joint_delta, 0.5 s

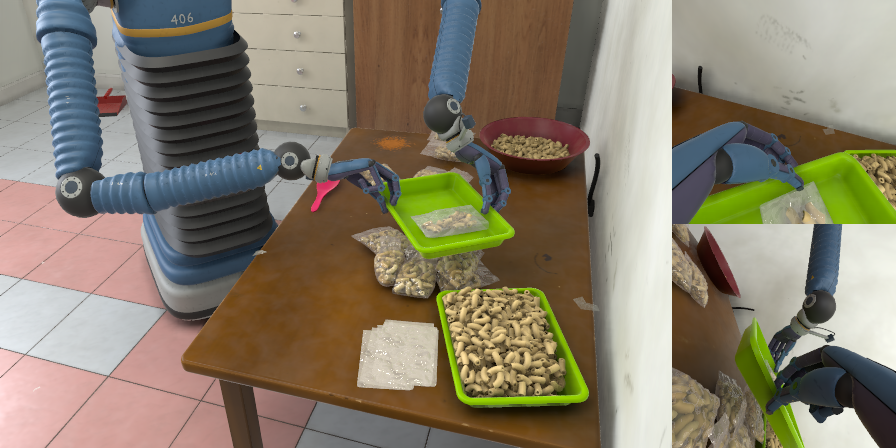R joints 54 14 -68 97 15 -26 4, 717 269 540, 55 40 -73, 14 82 56, 9, tips 14 35 144, 23 58 142, 6 60 142, -9 36 57. L joints 106 60 -124 100 -146 53 -8, 840 460 541, 62 -35 -71, -17 -94 31, 6, tips 16 -34 145, 22 -58 142, 6 -51 140, -10 -51 137. Torso joints 159. Camera 1728 -307 1225, -77 34 -53, 43 90 -5

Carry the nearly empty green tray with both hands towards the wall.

R618425387379626592471491t504523496i498490496m500491496r500500500 L516580486489511502505494t501485498i498518492m500501499r500500500 T498
